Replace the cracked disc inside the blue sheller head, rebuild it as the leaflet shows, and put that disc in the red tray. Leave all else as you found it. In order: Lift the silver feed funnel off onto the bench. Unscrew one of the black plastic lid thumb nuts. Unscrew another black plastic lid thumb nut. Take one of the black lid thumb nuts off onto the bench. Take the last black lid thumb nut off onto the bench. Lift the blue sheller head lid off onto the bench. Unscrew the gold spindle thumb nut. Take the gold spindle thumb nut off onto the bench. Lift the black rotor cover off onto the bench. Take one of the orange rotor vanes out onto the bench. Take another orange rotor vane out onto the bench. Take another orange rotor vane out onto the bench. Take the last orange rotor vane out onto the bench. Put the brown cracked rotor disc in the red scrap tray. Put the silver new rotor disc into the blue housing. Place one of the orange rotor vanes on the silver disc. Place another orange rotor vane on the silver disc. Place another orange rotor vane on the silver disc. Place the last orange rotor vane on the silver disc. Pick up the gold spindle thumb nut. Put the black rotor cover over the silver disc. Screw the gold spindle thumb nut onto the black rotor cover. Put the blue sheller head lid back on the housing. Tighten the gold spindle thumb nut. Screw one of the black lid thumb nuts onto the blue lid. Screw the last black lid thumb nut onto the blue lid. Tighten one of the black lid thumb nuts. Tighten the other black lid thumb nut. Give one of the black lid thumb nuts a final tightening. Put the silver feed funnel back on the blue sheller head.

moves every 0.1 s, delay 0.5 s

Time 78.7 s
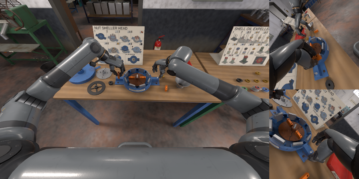C554 R538609364500600500465500594049t516515624i527580625m506580624r487541566e611574276 L469606357501600503401501488006t516465623i524443625m506443624r486458556e396577287 E500554

R480507505500510500500 L492538495
R489504503501505500500 L498529498500499500500
L500519499
R500500499500500500500 L501508499
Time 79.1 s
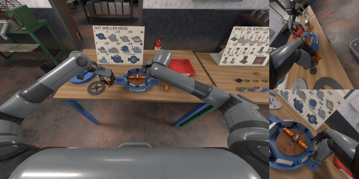C554 R523613368499600500490500600049t516515624i527580625m506580624r487541566e598581286 L454617346501600502402501482006t516465623i524443625m506443624r486458556e384578270 E500554

hold
L500502500
hold
hold
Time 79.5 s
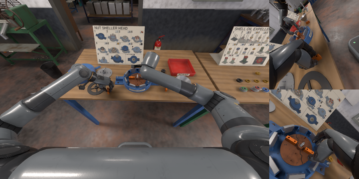C554 R515616370500600501503499600049t516515624i527580625m506580624r487541566e588585292 L450632343501600502402501480006t516465623i524443625m506443624r486458556e383581263 E500554

R500510501t500505500i500497500m500498500 L500501500t503479492i499512495m500510495
R500519501500499500500t500510500i499492500m500492500 L500500500t501493498i500504499m500504499
R500523500t500513500i499488500m500488500 Lt500501500i500499500m500499500
R501521500t500512500i499488500m500488500 L500499500t500501500i500499500
R500512500t500511500i499488500m500488500 L500493500t500501500i500498500m500498500
